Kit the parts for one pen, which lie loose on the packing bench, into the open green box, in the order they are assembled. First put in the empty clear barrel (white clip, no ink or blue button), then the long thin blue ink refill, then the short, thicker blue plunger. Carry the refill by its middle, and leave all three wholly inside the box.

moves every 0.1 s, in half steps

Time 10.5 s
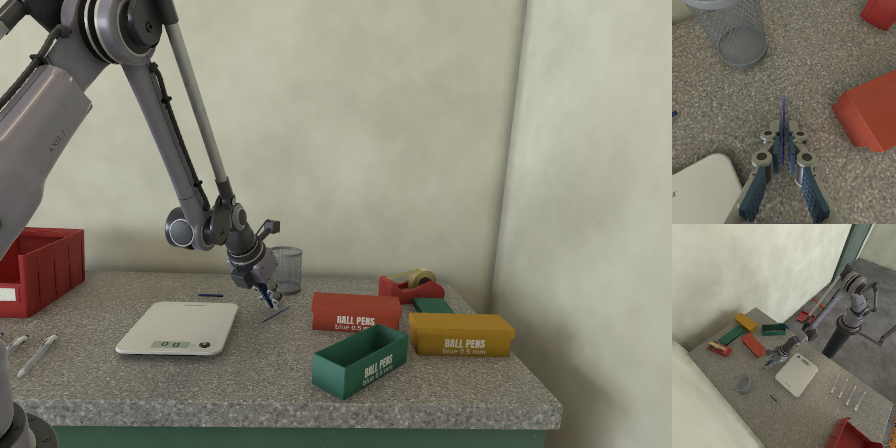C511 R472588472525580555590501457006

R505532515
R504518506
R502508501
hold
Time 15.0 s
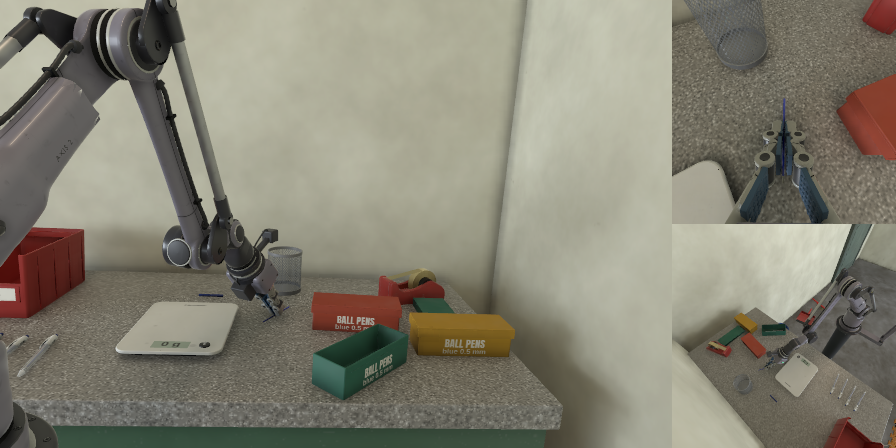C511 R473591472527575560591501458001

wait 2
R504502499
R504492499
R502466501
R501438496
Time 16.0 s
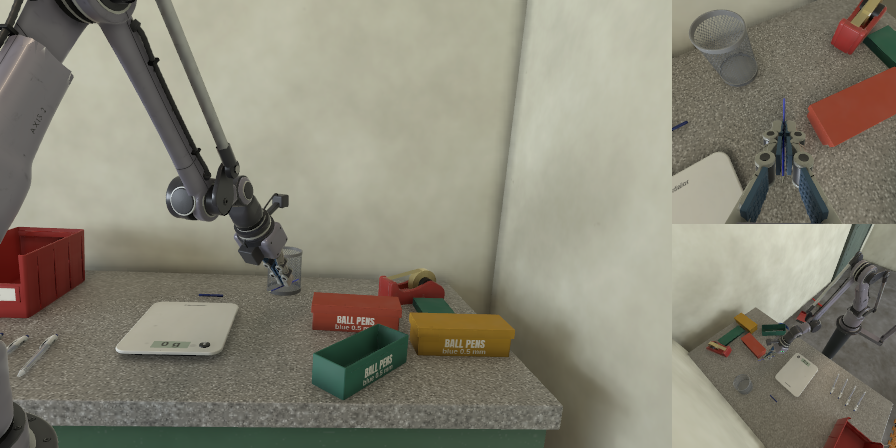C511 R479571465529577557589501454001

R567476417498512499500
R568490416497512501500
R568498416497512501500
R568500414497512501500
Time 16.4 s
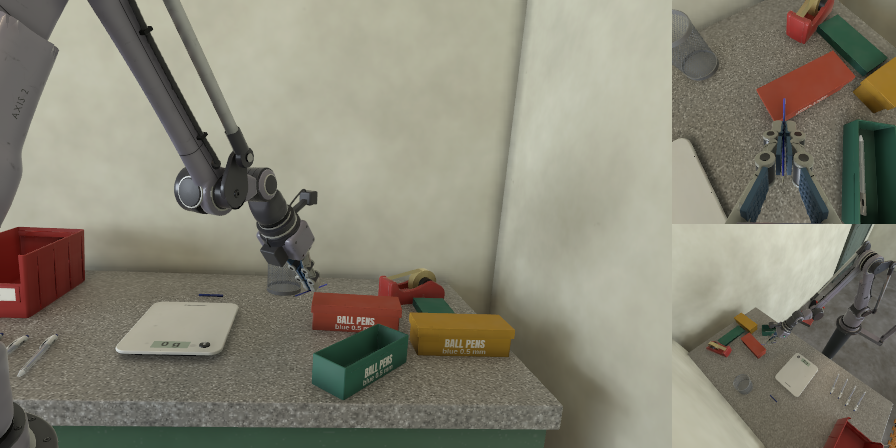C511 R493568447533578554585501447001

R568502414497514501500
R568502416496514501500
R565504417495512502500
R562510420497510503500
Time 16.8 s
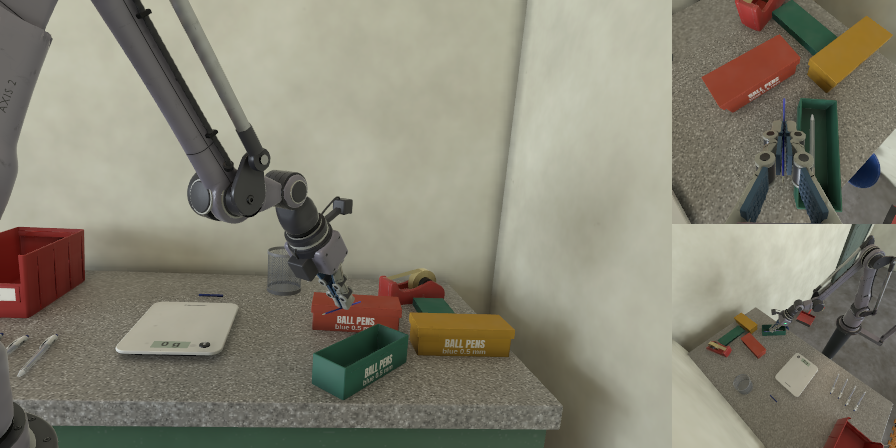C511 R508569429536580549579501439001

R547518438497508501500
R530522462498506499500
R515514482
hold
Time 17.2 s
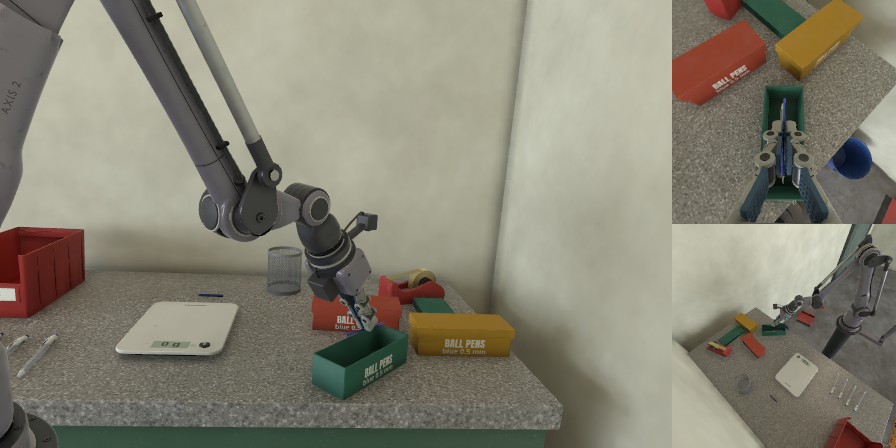C511 R516572419538580547577501436001

hold
hold
hold
R501516503
R501534503
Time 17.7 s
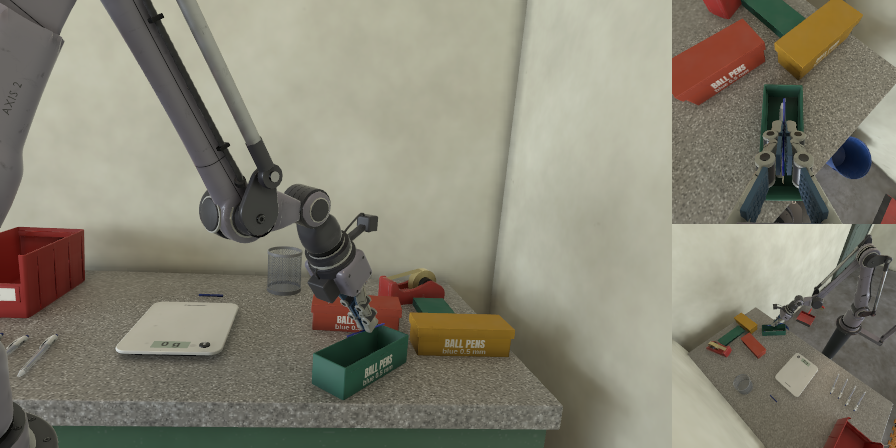C511 R516573419538580546577501436001

R501548503
R499554502
R500546500
R500532500
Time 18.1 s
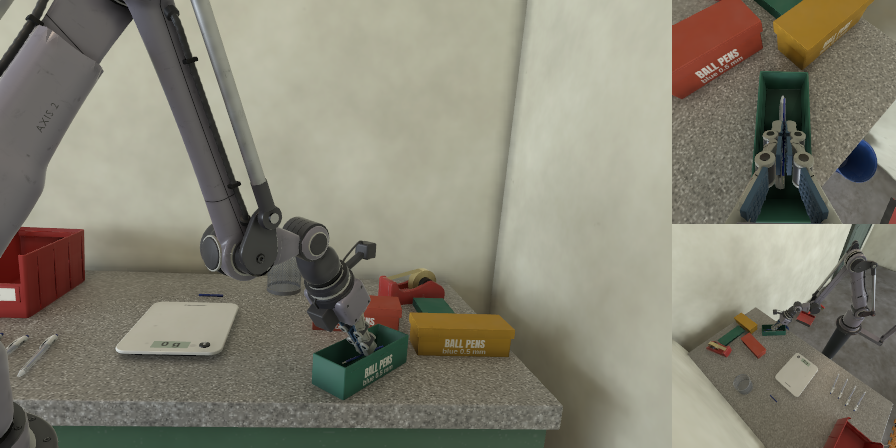C511 R516584420538580547577501436001

R500518500
R500508500
hold
R500500500500500500510
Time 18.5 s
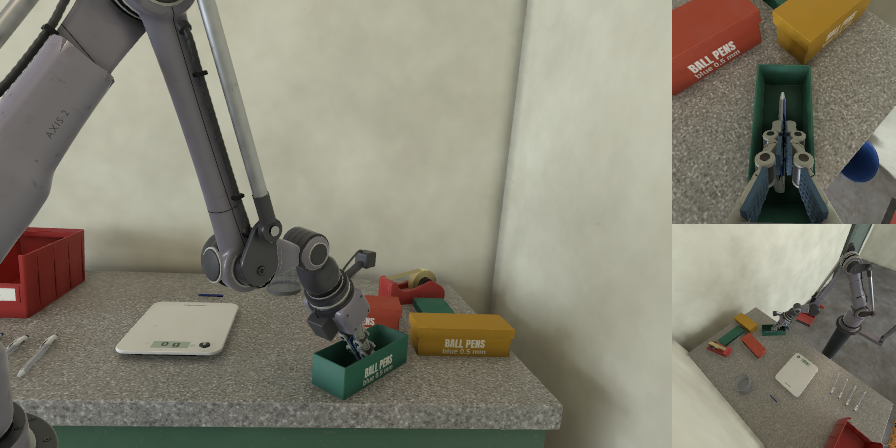C511 R516586420538580546577501436001

R500500500
R500500500500500500505
hold
hold
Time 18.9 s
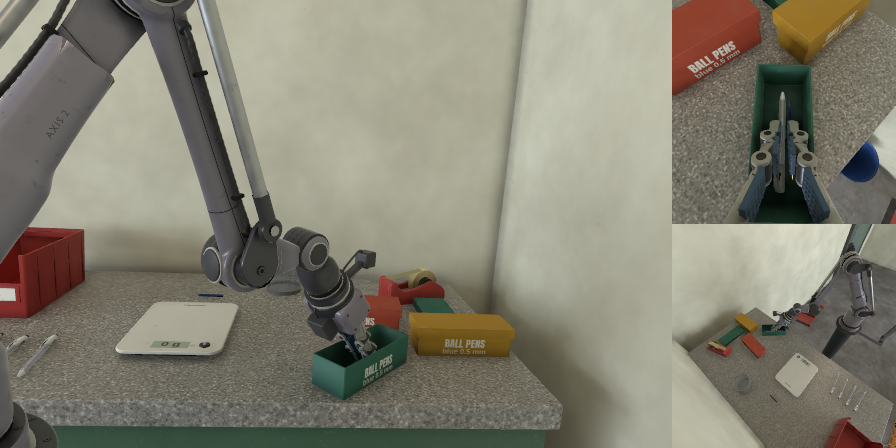C511 R516586420538580546577501436007

hold
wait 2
R498490499
R498474499
R497446501
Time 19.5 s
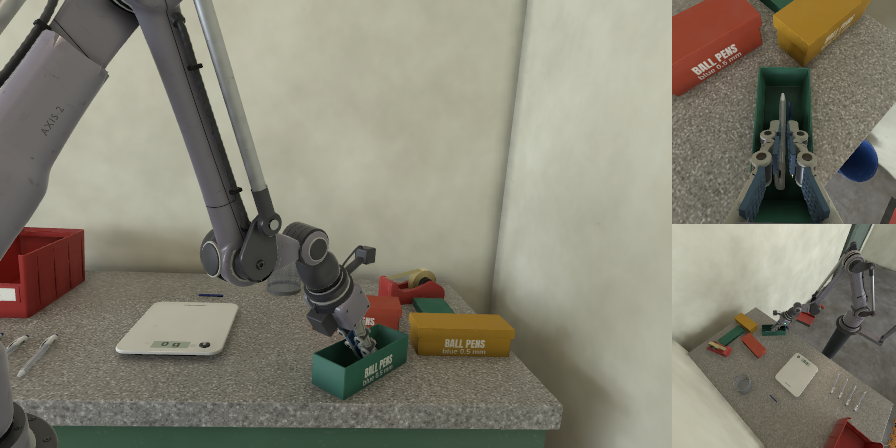C511 R516584420538580546577501436007

R493426508500502500500
R469432529500506500500
R442450552499510502511
R427470563497514503500
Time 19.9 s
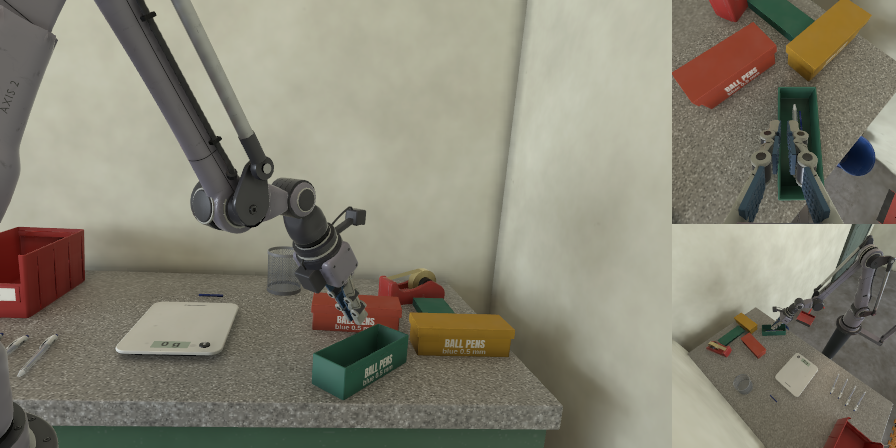C511 R509570426539581544574501433012

R421486568497518503517
R421496570497522503500
R420498572496522505512
R421500570497522508500
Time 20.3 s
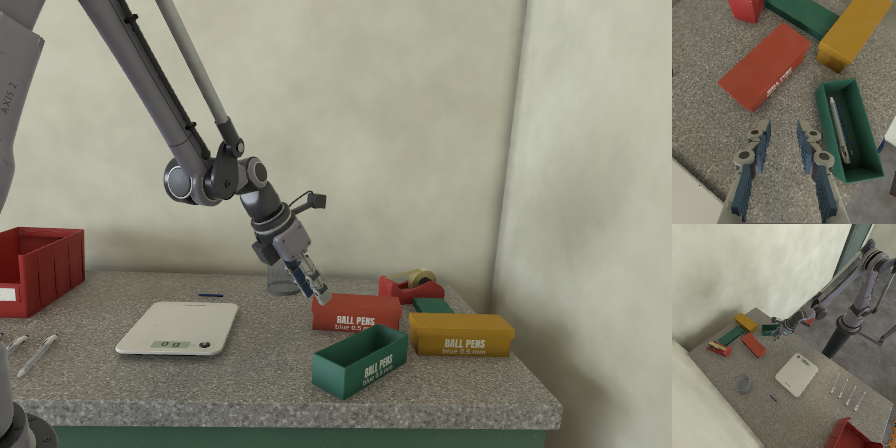C511 R492568440543584535563500422039

R421502570497522508500
R421502570497522508500
R421500570497522508500
R421500570497522508500
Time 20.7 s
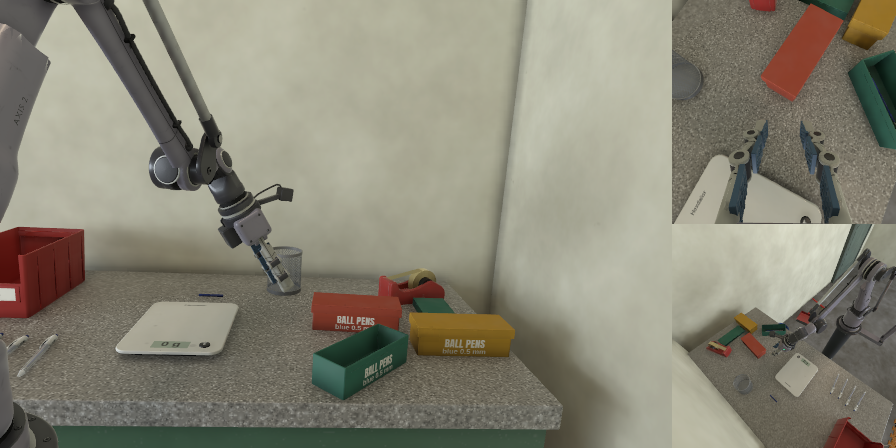C511 R474568455543587525549501413040

R419500569498522506500
R419502569498520506500
R421502568497520508500
R421500570497522508500
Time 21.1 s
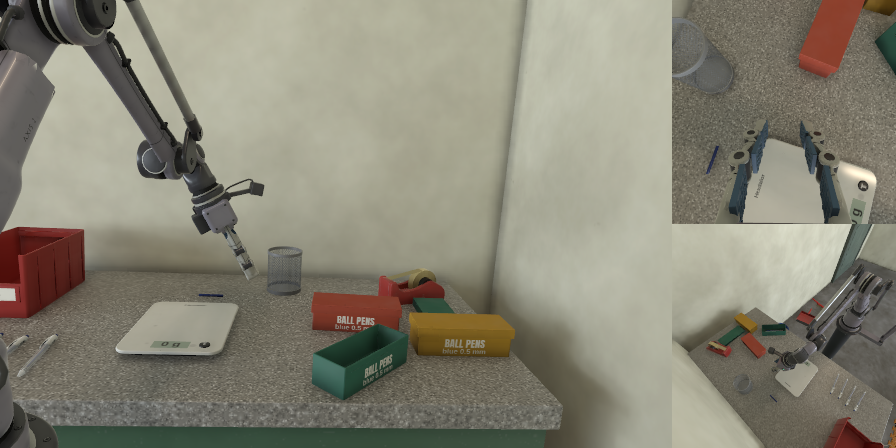C511 R457568470543589516534500406040

R421500570499522508500
R419502569499520508500
R421506570499520508500
R424514571500520506500
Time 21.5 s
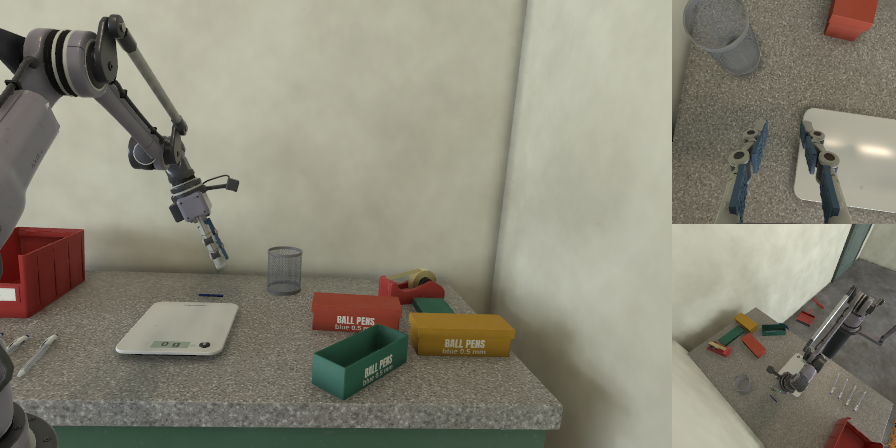C511 R439569485540592508518500402040

R435526564500518506500
R459538545501510504500
R485540524501504503500
R499526510
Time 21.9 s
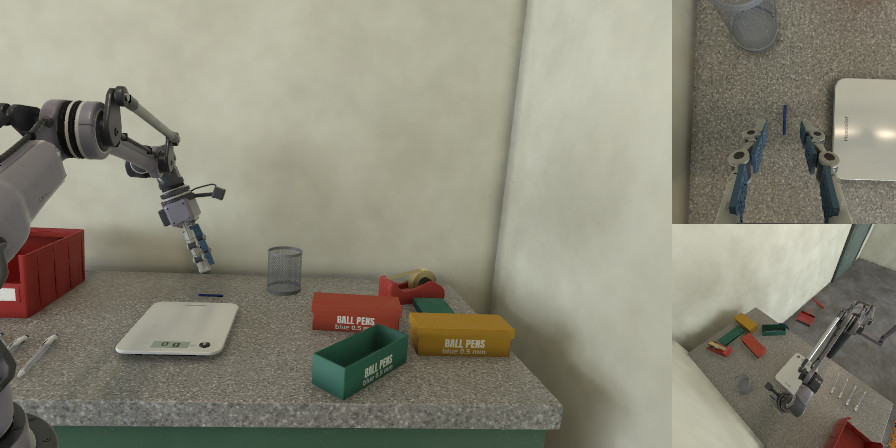C511 R430576494537593504509500400040

hold
R502500501500500500500
hold
hold
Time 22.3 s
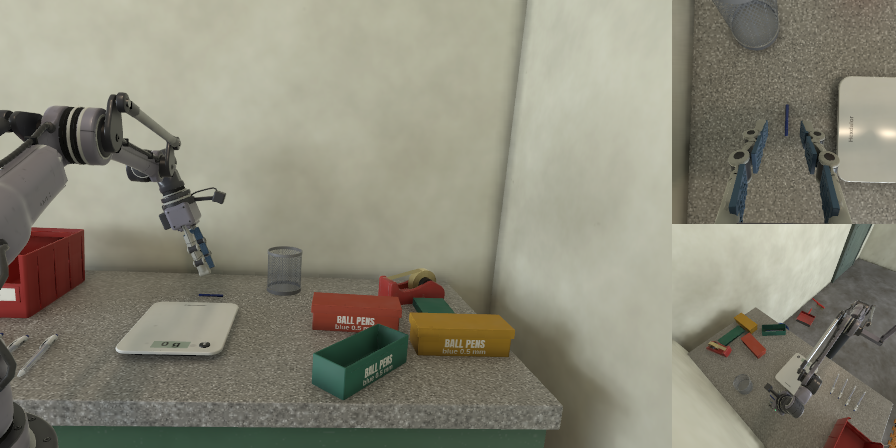C511 R430577495537593504509500400040

R505514498500500500488
R510532495500500500476
R517548495
R520554498
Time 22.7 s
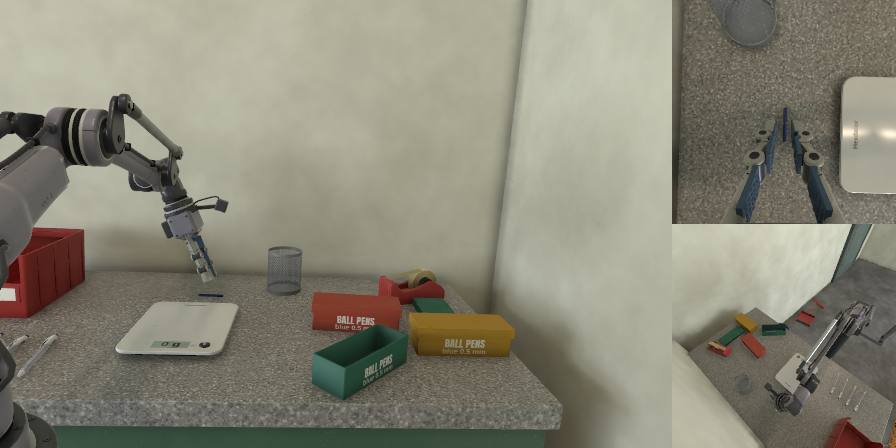C511 R432583494537593504509501400016

R515546499
R509530499
R504516499
R502508501
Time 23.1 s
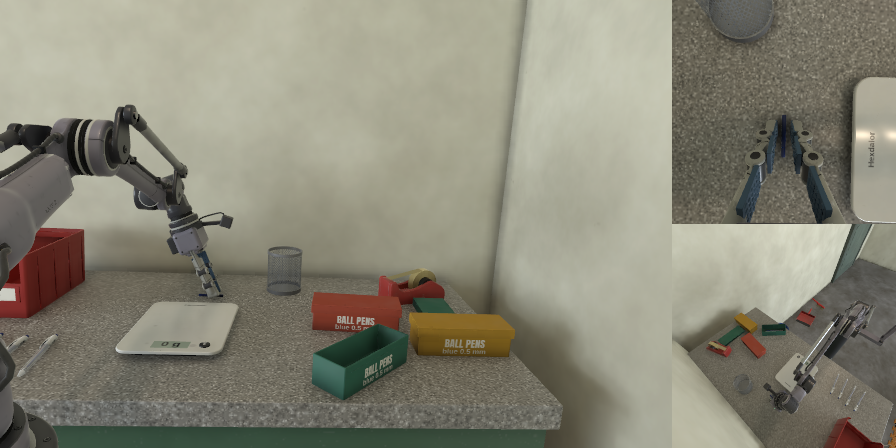C511 R434590494537593504509501400016

hold
R500504500500502500500
R500504500500502500490
hold
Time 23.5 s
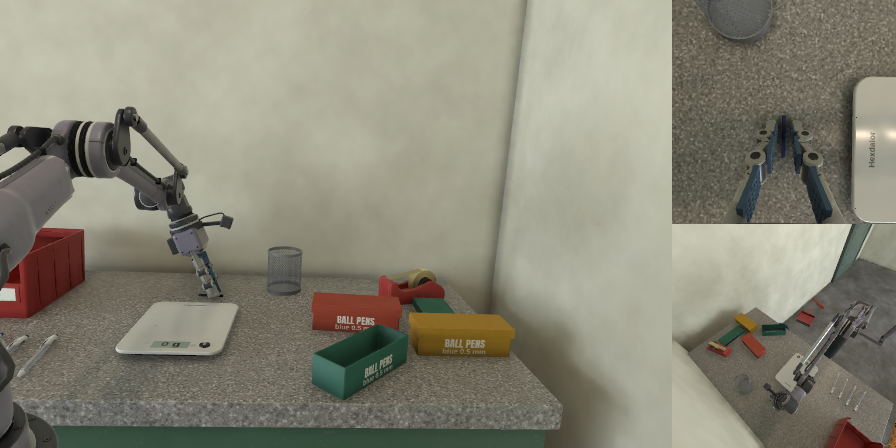C511 R434590494538593503508500400016

hold
hold
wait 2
R499494502
R499484502
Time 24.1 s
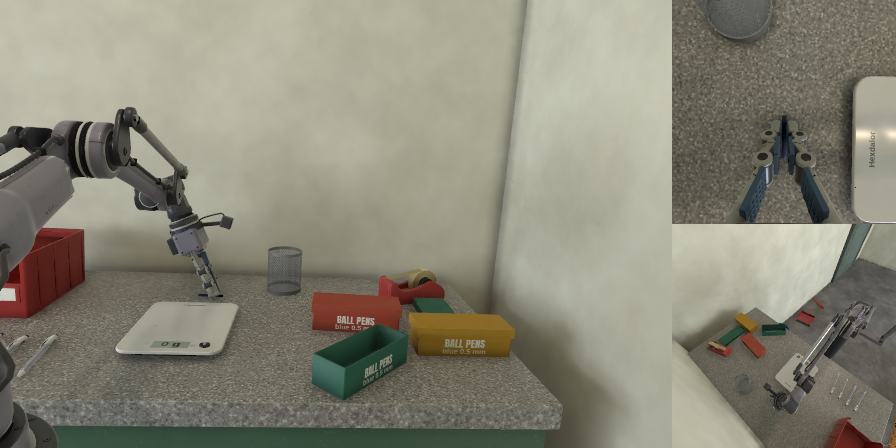C511 R434590494537593503508500400005

R500462500
R503442497500498500500
R519428483500494500500
R537422468500492500500
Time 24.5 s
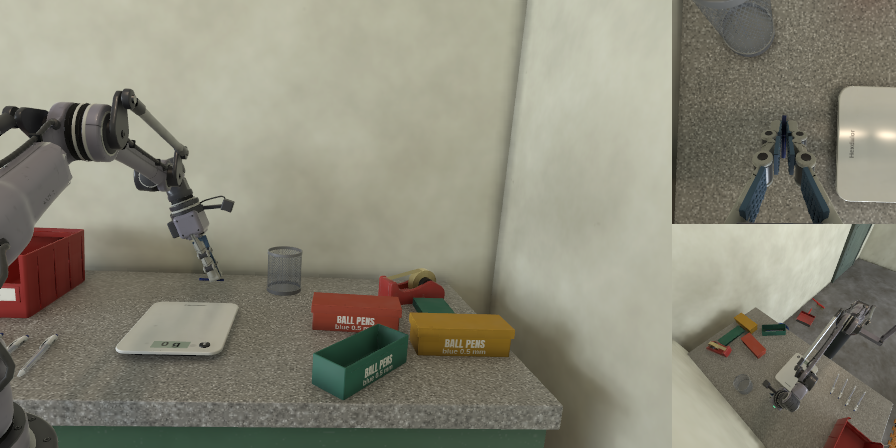C511 R435579493537593504510500401005

R555438451500486500500
R565460440500480500500
R575478431500478500500
R576490429500478500500
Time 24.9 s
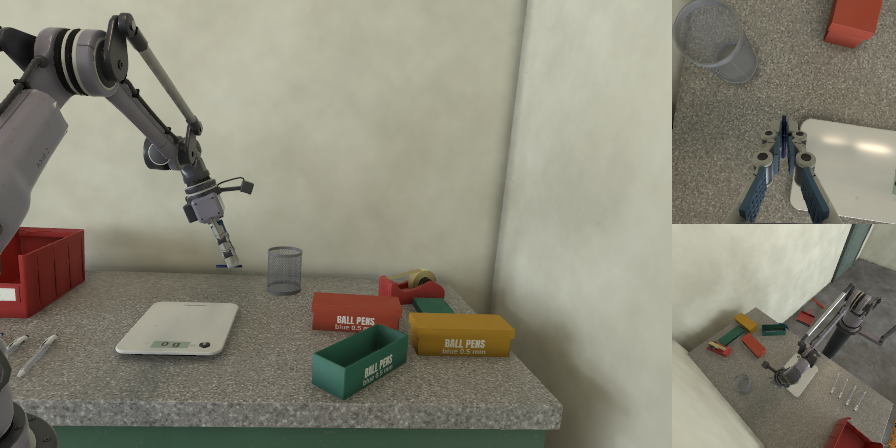C511 R449569481536593509523501403005

R576496429498478499500
R575500431498478499500
R578500430500478500500
R578500430500480500500
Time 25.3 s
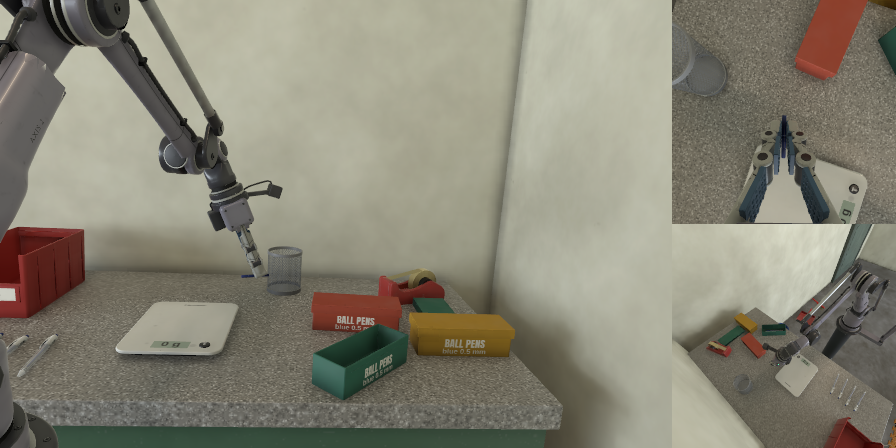C511 R466568466534593515539501408005

R578500430498480499500
R575500431498478499500
R576500429500478500500
R576500429500478500500
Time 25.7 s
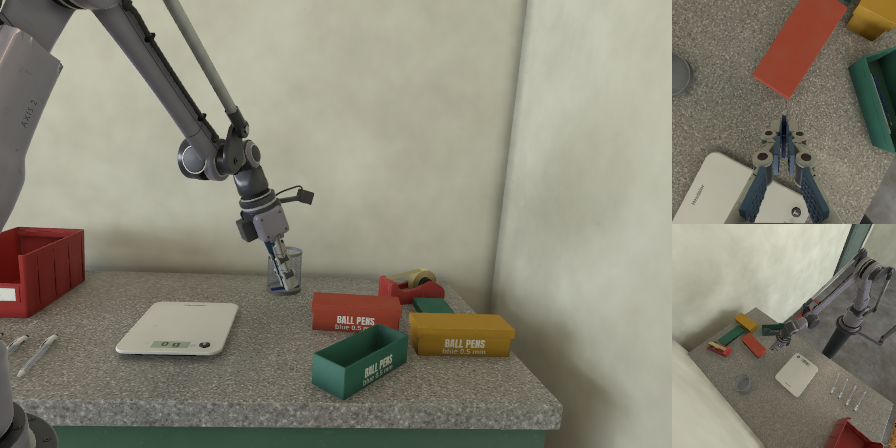C511 R483568450531593521554501416005

R578500430498478499500
R577500432498478499500
R577500432501478498500
R576500429501478498500
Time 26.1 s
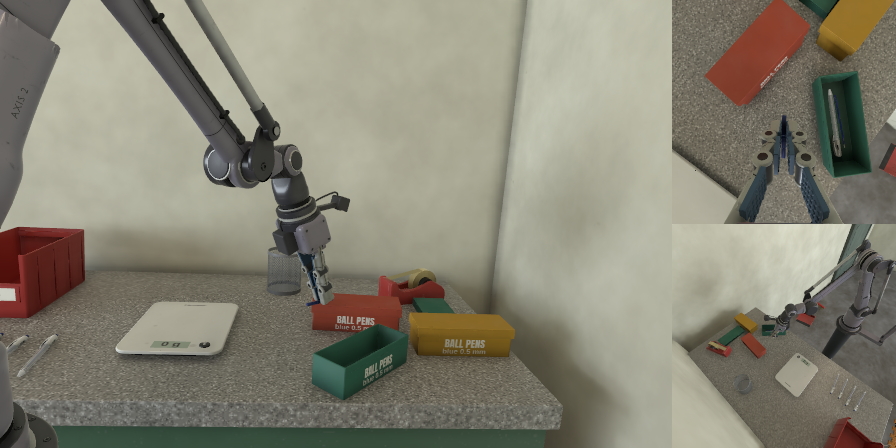C511 R500568435528593526567501426005

R573506430498480499500
R569512437498482499500
R553518453500488500500
R534524470500494500500
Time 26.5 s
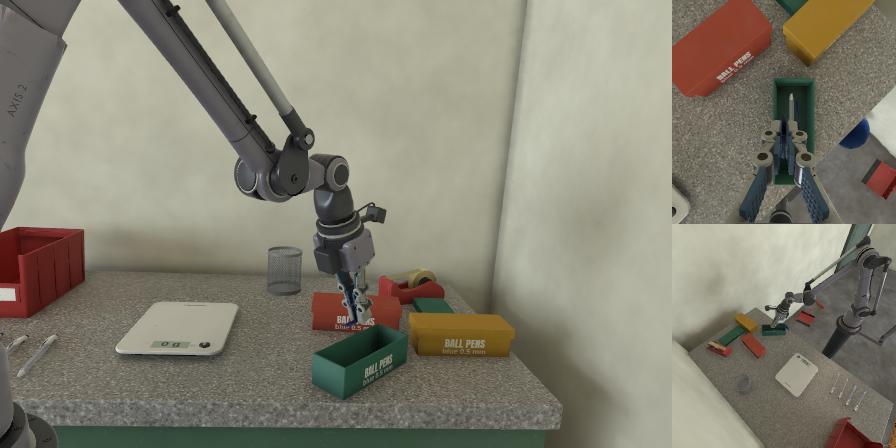C511 R514571422524592530576501435005

R515516486
R504506495498500499500
hold
R499500502
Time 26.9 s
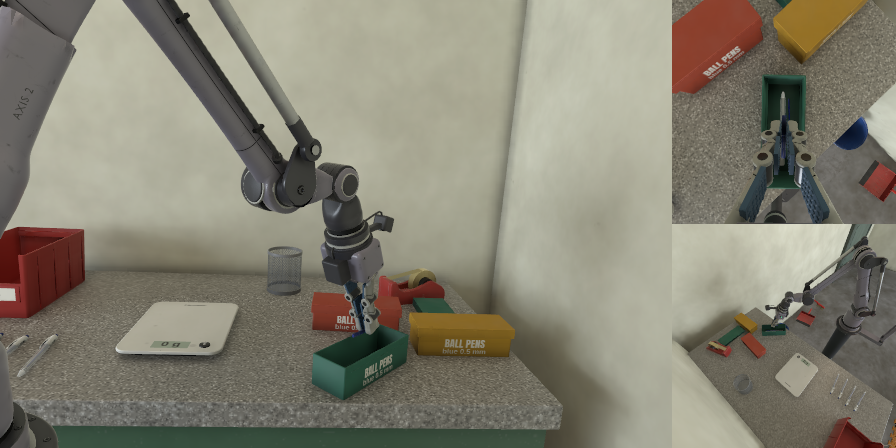C511 R516573420524593529577501436005

hold
hold
R499514502
R499530504
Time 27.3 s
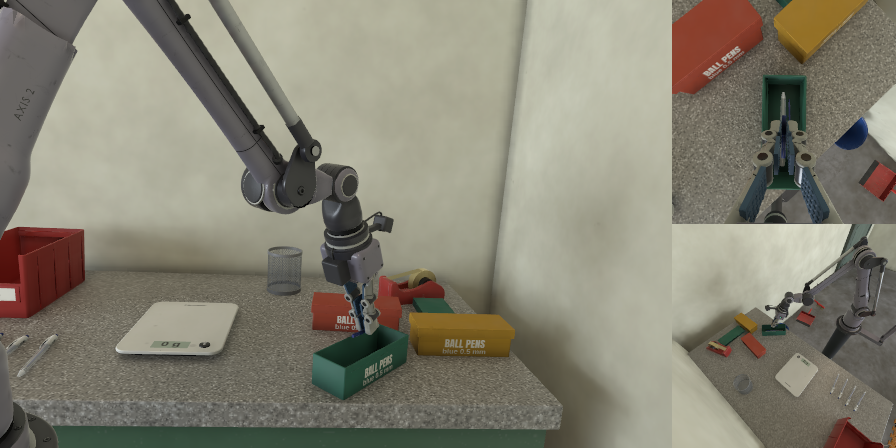C511 R516574421524593529577501436005

R499546504
R499554502
R500544500
R501528498
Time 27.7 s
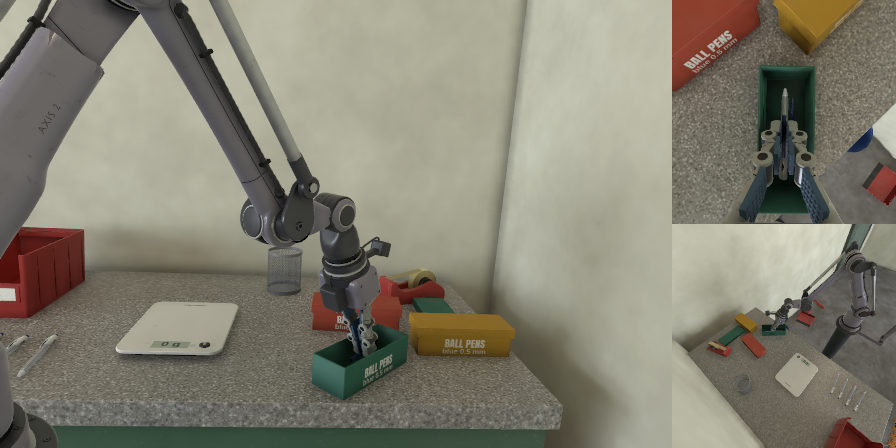C511 R516584421524593529576501436005

R501516498
R500508500
hold
R500502500500500500504
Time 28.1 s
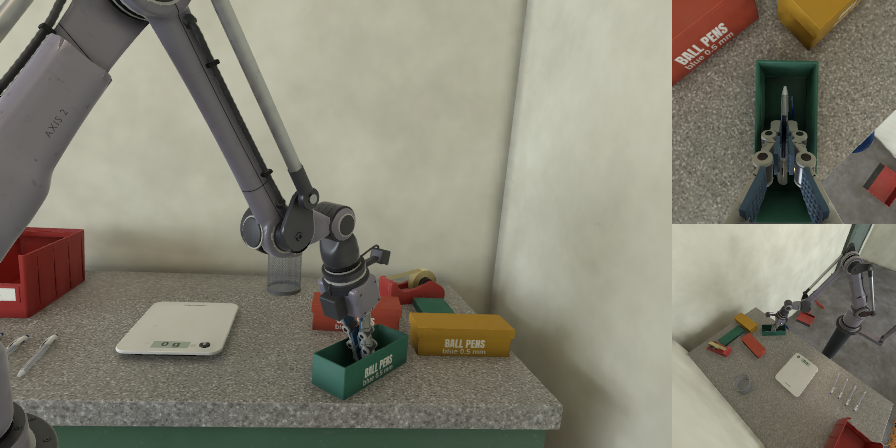C511 R516587421524593529576501436005

hold
hold
hold
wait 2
R500490500
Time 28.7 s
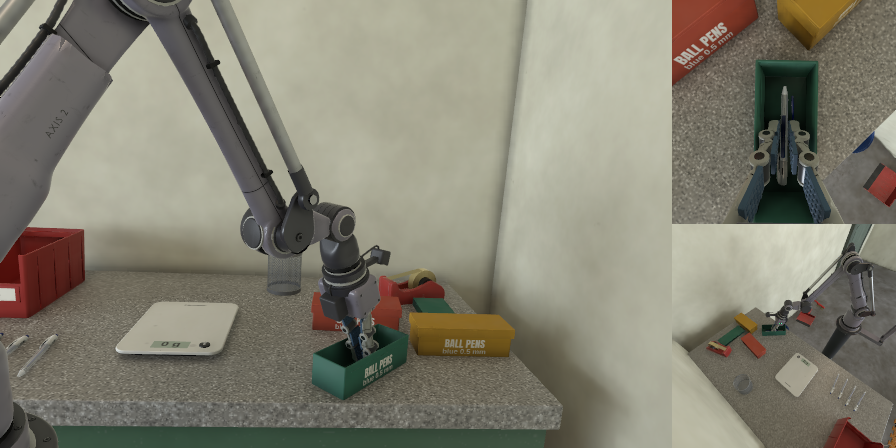C511 R516587421524593529576501436010

R500478500
R500458500
R500438500
R495420496
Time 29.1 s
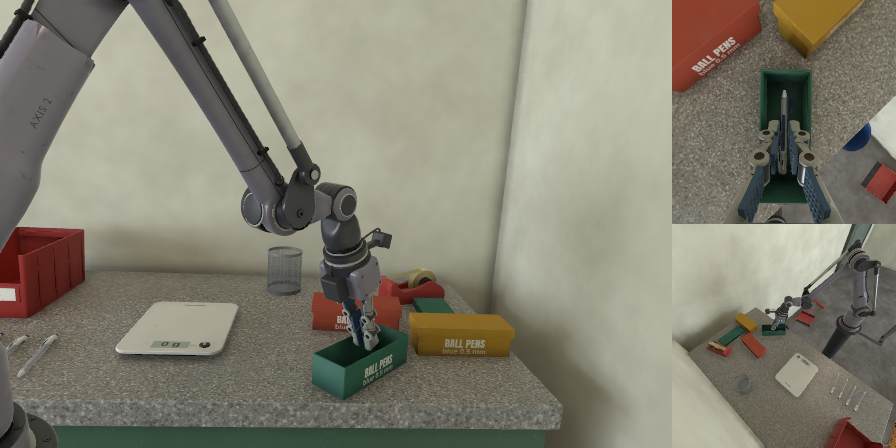C511 R516578421524593529576501436010

R491412490500500500540
R483416481
R477426475502500501540
R477442475502500501540
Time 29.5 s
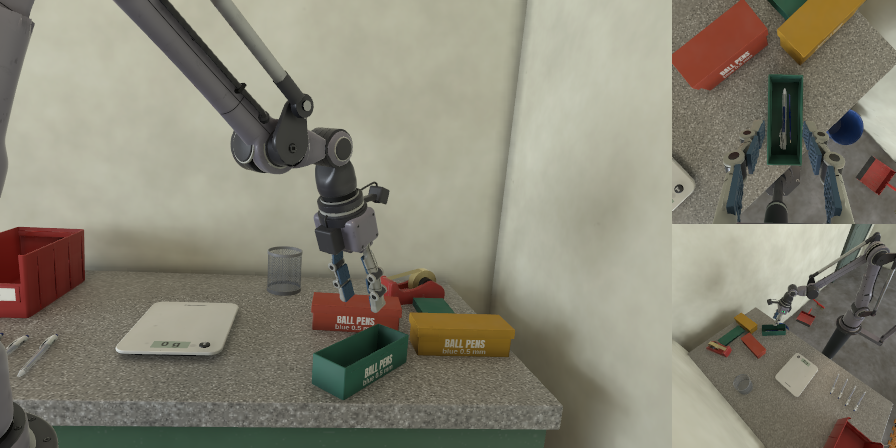C511 R512560417523593529576501436054

R481462481501500498535
R491482490
R497494497500500500500
R500500500
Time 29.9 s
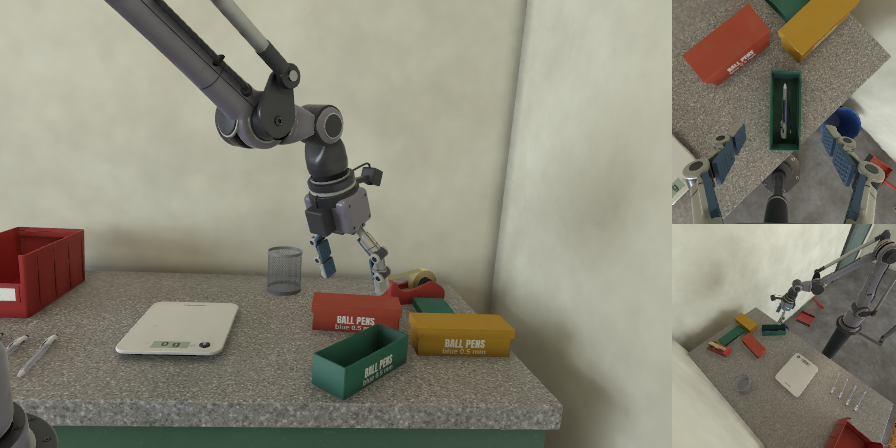C511 R510555415524593529576501436089

hold
hold
hold
hold
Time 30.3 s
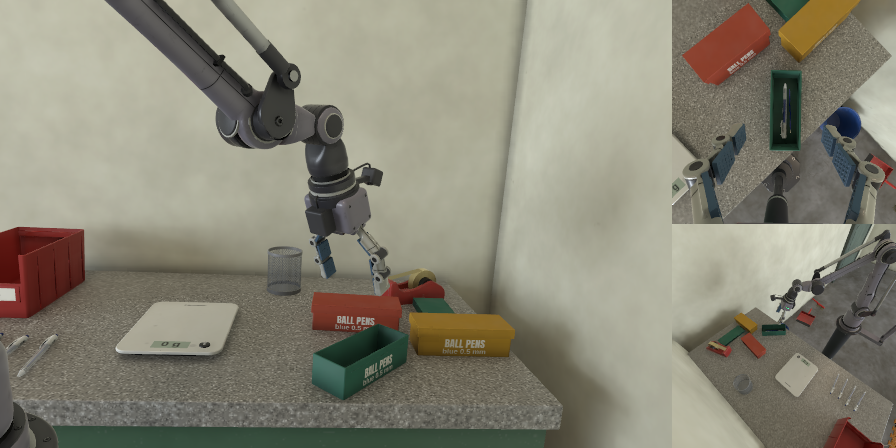C511 R510555415524593529576501436089

hold
hold
hold
hold
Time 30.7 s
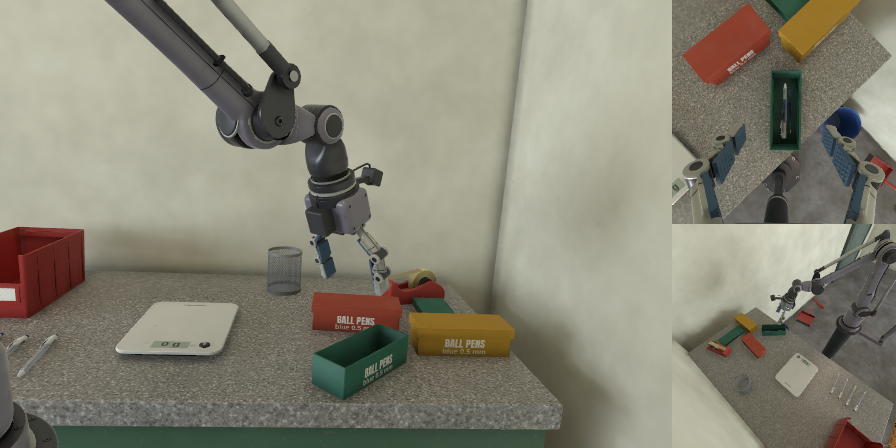C511 R510555415524593529576501436089

done
